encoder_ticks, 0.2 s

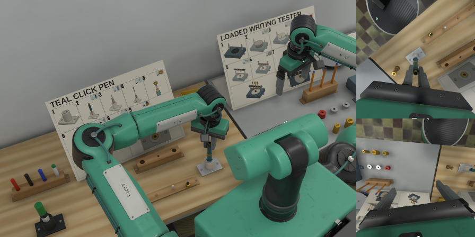R joints 116 87 -89 123 -74 112 -141, 389 -452 1070, 0 0 -100, 0 100 0, 110. L joints 104 0 -97 98 -78 81 -143, 439 -141 949, 0 0 -100, 87 49 0, 14. Torso joints 562. Camera -212 424 2035, 55 -38 -74, -61 -79 -5
3363,3038,1038,3444,1209,3317,442,110,3228,2043,940,3167,1163,2968,416,14,562

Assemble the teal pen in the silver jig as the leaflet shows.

3363,3038,1038,3444,1209,3317,441,110,3224,2042,942,3168,1157,2975,344,9,561
